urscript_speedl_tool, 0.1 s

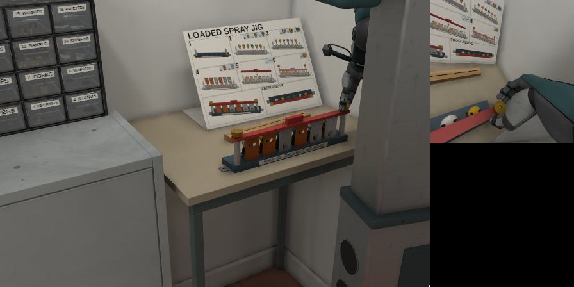R 335 444 1196, -22 98 -1, 40 9 91, 35, tips 15 22 124, 24 72 125, 7 72 125. Base. Camera 551, -1 42 91, 100 2 0

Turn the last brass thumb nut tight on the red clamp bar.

speedl(in_tool([0.009, -0.008, -0.043, 0.00, 0.00, 0.00]), a=5)
rq_move(153)
set_thumb([0.006, -0.054, 0.001])
set_index([0.000, 0.050, 0.000])
set_middle([0.002, 0.045, 0.000])
set_base([0.000, 0.000, 0.00])
